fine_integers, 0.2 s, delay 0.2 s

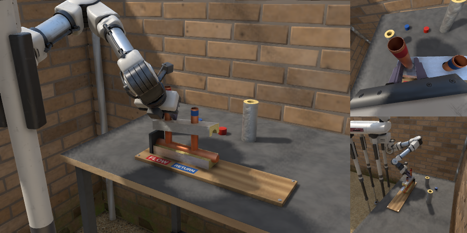R 498 -345 135, 74 -10 -67, -13 -99 0, 29. Base. Camera -423 -567 483, 92 20 -35, 21 -98 -2
49752,-34455,13524,28133,-1877,12579,2911,0,0,0

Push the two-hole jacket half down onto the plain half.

49725,-34435,8348,28158,-1900,12528,2912,-11,-16,-3
